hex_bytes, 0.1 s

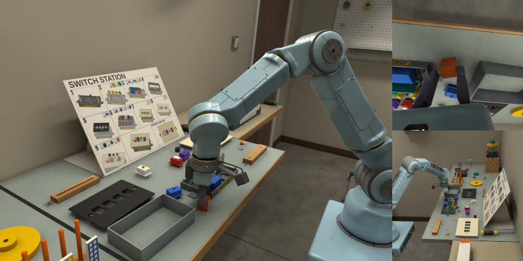R 36 401 610, 0 100 1, -24 1 -97, 37. Camera 437, 2 34 94, 100 -5 0

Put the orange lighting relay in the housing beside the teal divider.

8007FF82F80180180B7D1
